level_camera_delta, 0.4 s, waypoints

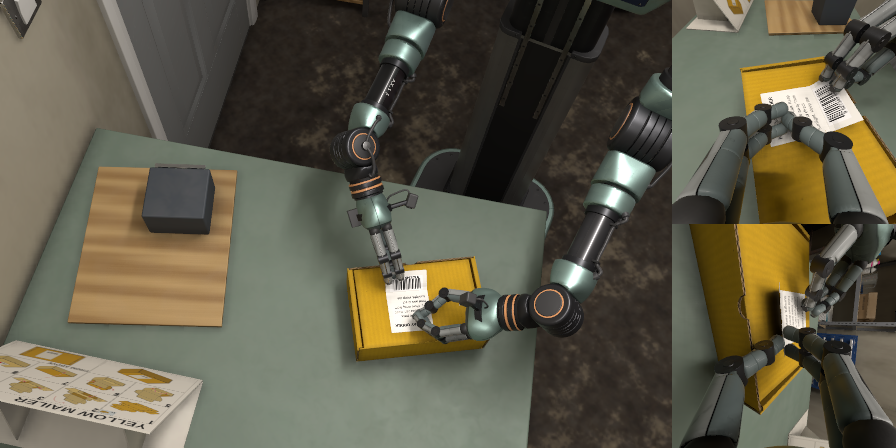R 115 1180 483, 30 53 -80, 5 -84 -54, 0, tips 0 -8 146, 12 6 147, -12 7 147. L 168 1180 401, -81 57 15, 19 0 98, 0, tips 0 6 145, 12 -4 146, -12 -2 144. Base. Camera 1278, 1 90 44, 100 -1 0

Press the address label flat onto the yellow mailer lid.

R500500500500500500500t500505498i500497499m500497499 L496495501501500499500t500499500i500500499m500499502 B500500500
